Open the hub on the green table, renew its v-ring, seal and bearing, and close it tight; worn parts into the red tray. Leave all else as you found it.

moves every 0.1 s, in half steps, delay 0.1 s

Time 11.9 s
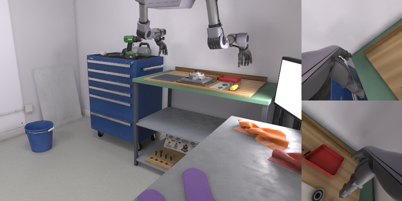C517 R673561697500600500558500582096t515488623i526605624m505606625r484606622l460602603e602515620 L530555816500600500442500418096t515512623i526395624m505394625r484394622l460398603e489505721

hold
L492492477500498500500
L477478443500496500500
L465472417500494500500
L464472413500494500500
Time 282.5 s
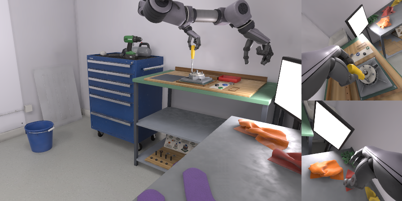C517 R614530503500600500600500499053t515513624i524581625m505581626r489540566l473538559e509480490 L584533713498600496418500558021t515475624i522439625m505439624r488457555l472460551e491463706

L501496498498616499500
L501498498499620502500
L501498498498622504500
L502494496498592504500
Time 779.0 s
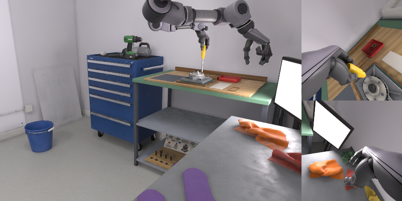C517 R613530502500600500600500498041t515519624i523575626m505575625r489540566l473538559e509480490 L603533710495600501436498423020t514472624i522436625m505438625r488457556l472460550e509489668

L501498503504378502500
L501498503504376502500
L502498501501376503500
L499496502501382503500
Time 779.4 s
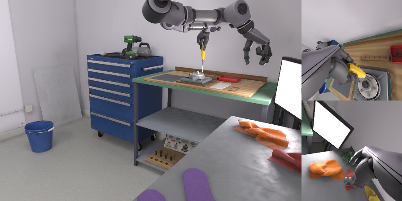C517 R614530502500600500600500498041t515519624i523575626m505575625r489540566l473538559e509480490 L603533711496600497520498402020t514472624i522436625m505438625r488457556l472460550e530488658

L499496502501416503500
L500496500501466503500
hold
hold
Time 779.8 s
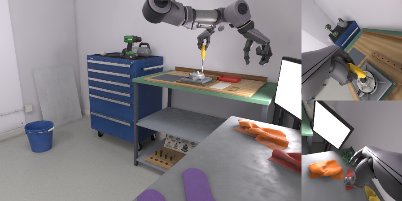C517 R613530502500600500600500498041t515519624i523575626m505575625r489540566l473538559e509480490 L602533711497600496563499422020t514472624i522436625m505438625r488457556l472460550e545481660

hold
L500502500501500503500
L498504499
L499506497499500502500
L498506499499508502500
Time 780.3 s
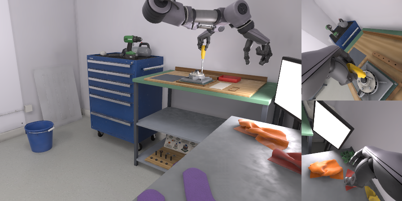C517 R614530502500600500600500498041t515519624i523575626m505575625r489540566l473538559e509480490 L602534711496600496563500422020t514472624i522436625m505438625r488457556l472460550e546481660

L501506498500550500500t507463484m500515493
L499506497498594499500
L495506496500616500500
L499506497500622500500
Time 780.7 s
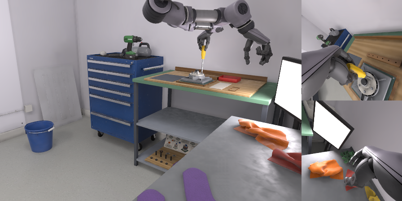C517 R614530502500600500600500498041t515519624i523575626m505575625r489540566l473538559e509480490 L603534711494600497532499405020t516472624i522436625m505438625r488457556l472460550e537485658

L500506496500622500500
L497506497498622499500
L495506496499622497500
L495506496499624497500
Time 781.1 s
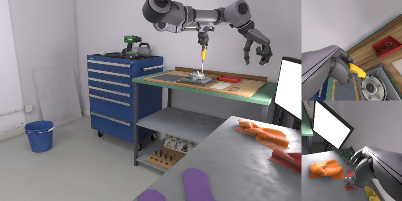C517 R614530502500600500600500498041t515519624i523575626m505575625r489540566l473538559e509480490 L603534710493600503448499415020t516472624i522436625m505438625r488457556l472460550e516490662

L495506496498622499500
L495506498498622499500t504463484m500514494
L495506498498618499500
L494506499497620501500
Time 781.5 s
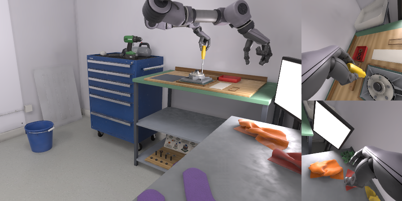C517 R614530502500600500600500498041t515519624i523575626m505575625r489540566l473538559e509480490 L603534710498600507401499488020t516472624i522436625m505438625r488457556l472460550e502484680

L495506502496618500500
L495506502496618500500
L494506499497618501500
L496506500497620501500
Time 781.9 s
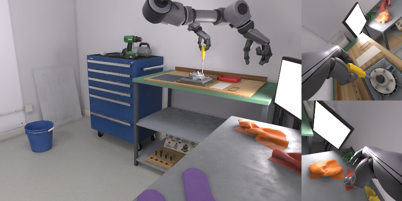C517 R614531503500600500600500498041t515519624i523575626m505575625r489540566l473538559e509480490 L603534710504600507426498568020t515472624i522436625m505438625r488457556l472460550e511475695

L496506500497622501500
L496506500498620504500
L497500497498582504500
L498494495
